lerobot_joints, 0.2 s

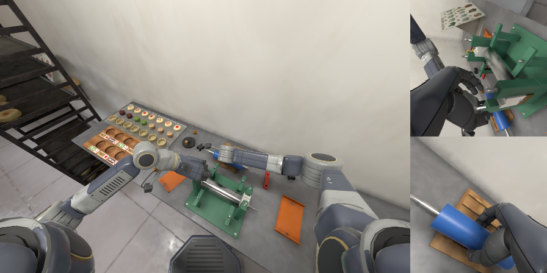R joints 27 62 -106 80 25 -75 102, 540 -130 855, 0 0 -100, 88 -48 0, 44, tips 15 17 125, 24 76 126, 6 76 125, -10 40 64, -21 39 58. L joints 59 48 -91 117 76 -62 -83, 384 22 1019, 53 -31 -79, 50 87 -1, 41, tips 15 -19 124, 24 -75 125, 6 -74 125, -10 -41 66, -22 -39 59. Torso joints 671. Base. Head 0 48. Camera 113 0 1530, 67 0 -75, 0 -100 0
{"right_j1.pos": 26.9, "right_j2.pos": 61.8, "right_j3.pos": -106.4, "right_j4.pos": 79.5, "right_j5.pos": 24.8, "right_j6.pos": -74.8, "right_j7.pos": 101.8, "right_grip.pos": 46, "right_thumb_x.pos": 15.3, "right_thumb_y.pos": 16.7, "right_thumb_z.pos": 124.5, "right_index_x.pos": 23.6, "right_index_y.pos": 75.6, "right_index_z.pos": 125.5, "right_middle_x.pos": 6.3, "right_middle_y.pos": 75.6, "right_middle_z.pos": 125.3, "right_ring_x.pos": -9.7, "right_ring_y.pos": 40.1, "right_ring_z.pos": 64.3, "right_little_x.pos": -21.5, "right_little_y.pos": 39.1, "right_little_z.pos": 57.7, "left_j1.pos": 58.8, "left_j2.pos": 48.3, "left_j3.pos": -90.7, "left_j4.pos": 117.2, "left_j5.pos": 75.9, "left_j6.pos": -61.9, "left_j7.pos": -82.6, "left_grip.pos": 42, "left_thumb_x.pos": 14.6, "left_thumb_y.pos": -18.8, "left_thumb_z.pos": 123.8, "left_index_x.pos": 23.8, "left_index_y.pos": -74.6, "left_index_z.pos": 125.0, "left_middle_x.pos": 6.0, "left_middle_y.pos": -74.1, "left_middle_z.pos": 125.1, "left_ring_x.pos": -9.9, "left_ring_y.pos": -40.7, "left_ring_z.pos": 65.9, "left_little_x.pos": -21.6, "left_little_y.pos": -39.3, "left_little_z.pos": 59.0, "t1.pos": 670.8, "forward.pos": 0.0, "left.pos": 0.0, "turn_left.pos": 0.0, "pan.pos": 0.1, "tilt.pos": 48.1}

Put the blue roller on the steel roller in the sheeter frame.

{"right_j1.pos": 27.4, "right_j2.pos": 62.6, "right_j3.pos": -105.6, "right_j4.pos": 81.1, "right_j5.pos": 25.5, "right_j6.pos": -76.2, "right_j7.pos": 101.2, "right_grip.pos": 29, "right_thumb_x.pos": 19.3, "right_thumb_y.pos": 58.2, "right_thumb_z.pos": 110.0, "right_index_x.pos": 21.6, "right_index_y.pos": 55.1, "right_index_z.pos": 120.2, "right_middle_x.pos": 5.2, "right_middle_y.pos": 54.7, "right_middle_z.pos": 117.9, "right_ring_x.pos": -9.7, "right_ring_y.pos": 40.1, "right_ring_z.pos": 61.3, "right_little_x.pos": -20.3, "right_little_y.pos": 39.5, "right_little_z.pos": 55.3, "left_j1.pos": 58.9, "left_j2.pos": 48.9, "left_j3.pos": -89.3, "left_j4.pos": 117.9, "left_j5.pos": 76.7, "left_j6.pos": -62.5, "left_j7.pos": -80.8, "left_grip.pos": 43, "left_thumb_x.pos": 14.8, "left_thumb_y.pos": -18.5, "left_thumb_z.pos": 123.8, "left_index_x.pos": 23.8, "left_index_y.pos": -74.3, "left_index_z.pos": 125.0, "left_middle_x.pos": 6.0, "left_middle_y.pos": -74.2, "left_middle_z.pos": 125.1, "left_ring_x.pos": -9.9, "left_ring_y.pos": -40.8, "left_ring_z.pos": 65.7, "left_little_x.pos": -21.4, "left_little_y.pos": -39.4, "left_little_z.pos": 59.1, "t1.pos": 671.0, "forward.pos": -0.1, "left.pos": 0.0, "turn_left.pos": 0.0, "pan.pos": 0.1, "tilt.pos": 48.1}
